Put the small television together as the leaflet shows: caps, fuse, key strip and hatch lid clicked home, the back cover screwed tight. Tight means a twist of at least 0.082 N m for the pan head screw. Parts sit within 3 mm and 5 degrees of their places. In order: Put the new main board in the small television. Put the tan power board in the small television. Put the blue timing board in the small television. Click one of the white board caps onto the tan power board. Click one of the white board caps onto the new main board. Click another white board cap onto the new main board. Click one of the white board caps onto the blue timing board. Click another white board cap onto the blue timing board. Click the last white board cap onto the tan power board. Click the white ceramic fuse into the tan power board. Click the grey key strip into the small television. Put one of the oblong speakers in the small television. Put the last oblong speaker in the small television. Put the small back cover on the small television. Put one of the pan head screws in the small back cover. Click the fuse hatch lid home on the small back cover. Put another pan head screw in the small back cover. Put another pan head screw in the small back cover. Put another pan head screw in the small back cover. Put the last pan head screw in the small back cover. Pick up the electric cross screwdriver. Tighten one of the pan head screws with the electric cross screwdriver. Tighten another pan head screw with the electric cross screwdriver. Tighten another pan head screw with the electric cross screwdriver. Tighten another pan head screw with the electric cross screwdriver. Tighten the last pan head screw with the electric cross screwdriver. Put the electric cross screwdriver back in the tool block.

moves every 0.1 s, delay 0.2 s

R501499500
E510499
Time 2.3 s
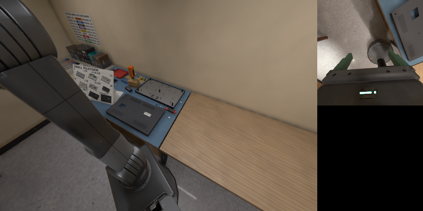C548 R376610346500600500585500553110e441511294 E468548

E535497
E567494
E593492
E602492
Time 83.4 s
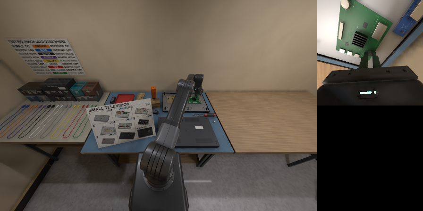C545 R599682464516598508452500588012e540597386 E500545

hold
hold
R500499498500500500515
R500499498500500500513
hold
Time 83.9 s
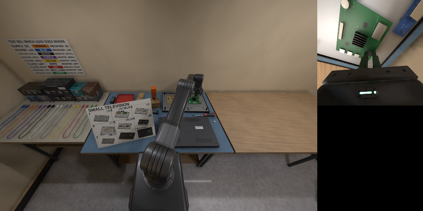C545 R599682464515598508452500588012e540596386 E500545

hold
hold
hold
R498498500
hold
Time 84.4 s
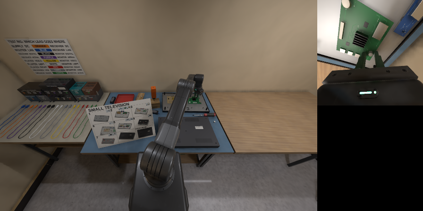C545 R599682464515598508452500588025e540596386 E500545

hold
hold
R499493498
R499486498500500500504
R501478494500502500500
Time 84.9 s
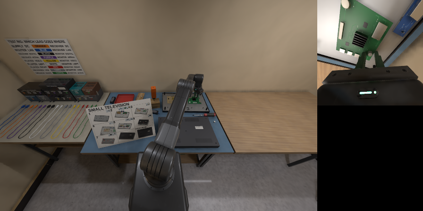C545 R599682464515598508452500588025e540596386 E500545

R503475486500507502500
R507480469501516504500
R512491452501525506500
R514496444501529508500
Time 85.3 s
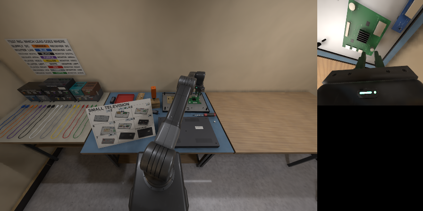C545 R600674461515599507457500590029e541589384 E500545

R515498442501530508500
R515499442501531508500
R514499442501531508500
R514499442500530508500
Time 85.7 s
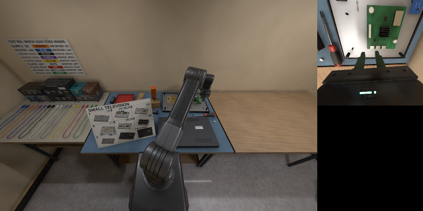C545 R606672438506600505498495600029e547571373 E500545

R515499442500530508500
R515501443501531508500
R515503445502530507500
R513506453502526506500
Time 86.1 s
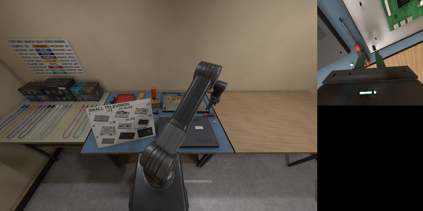C545 R612672413496600506545496589029e555560361 E500545

R510509463502521505500
R506508475502515503500
R503505484501509501500
R501502493
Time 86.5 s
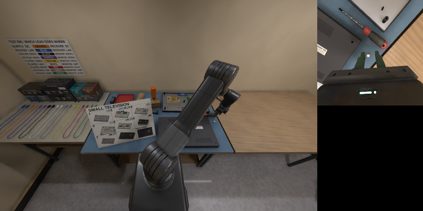C545 R618675392490599512577499564029e563555350 E500545

R500500497500501500500
hold
R499499499
hold
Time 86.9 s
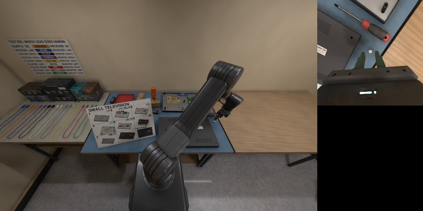C545 R619677388491599514582500557029e564555348 E500545

R499502500
R499507500
R499514500
R499518500
R499518499
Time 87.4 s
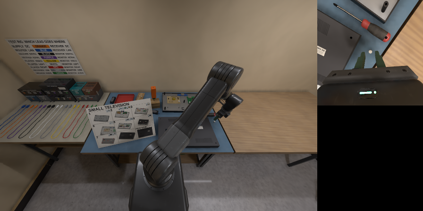C545 R619678388490599514582500557029e565556349 E500545

R499515499
R500510499
R499505499
hold
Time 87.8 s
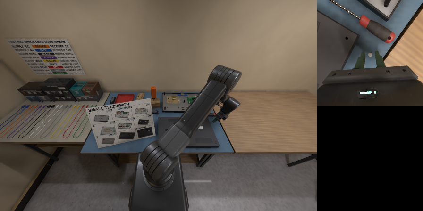C545 R619686388490599514582500557029e567561351 E500545

R499499500
R499499500500499500471
hold
hold
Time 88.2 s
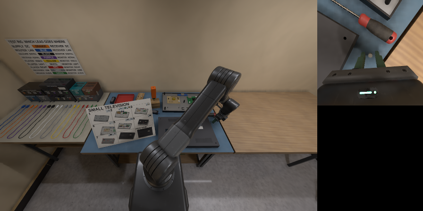C545 R619688389490599514582500557029e568562351 E500545

hold
hold
hold
hold
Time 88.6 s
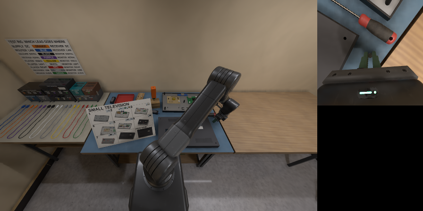C545 R619688389490599514581500558012e568562351 E500545

hold
R500495499
R500490499
R499484499
R499481499
R499484499
R499488499
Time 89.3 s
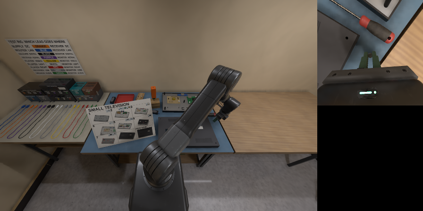C545 R619684388490599514581500558012e566560350 E500545

hold
hold
hold
hold
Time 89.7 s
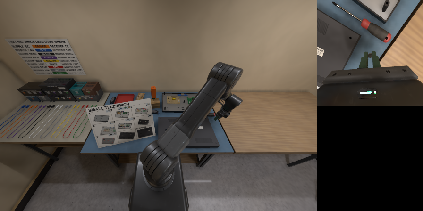C545 R619679389490599514581500558012e565557349 E500545

R497496503500501500500
R494492509500503500500
R490488518500505500500
R485486528500506500500
R479488538500508500500
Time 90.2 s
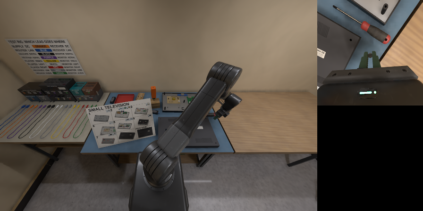C545 R618678391490599514583500556012e564556350 E500545

R475492546500510500500
R473496550501511500500
R473498552501511500500
R473498552501510500500
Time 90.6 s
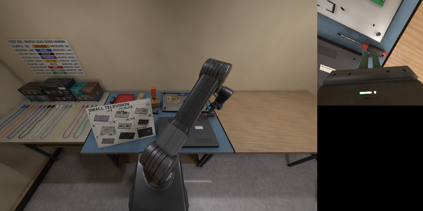C545 R610673407492599515589500546012e556555356 E500545

R473499551500510500500
R473499551500511500500
R473499551501511500500
R473499551501510500500
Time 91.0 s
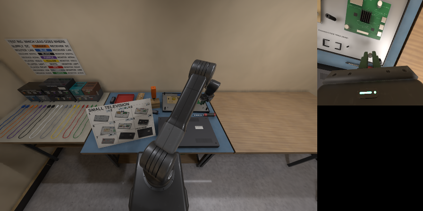C545 R599673431495599516595500530012e548561367 E500545

R473499551501510500500
R473500551501511500500
R474500549501511500500
R477504541500509500500
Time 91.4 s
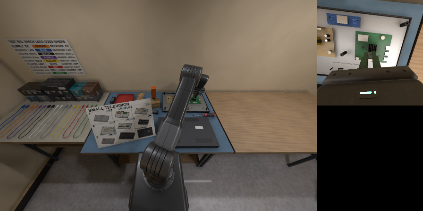C545 R587673454497599517599500514012e540572378 E500545

R482507532500507500500
R488507522501505500500
R492504513
R496501505501501500500
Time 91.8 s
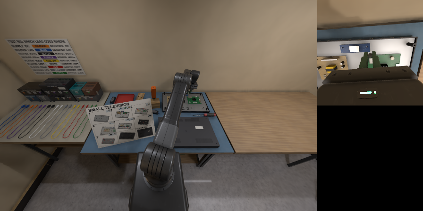C545 R578675473500599516600500500012e533588387 E500545

hold
hold
R500503499
R500507499500500499500
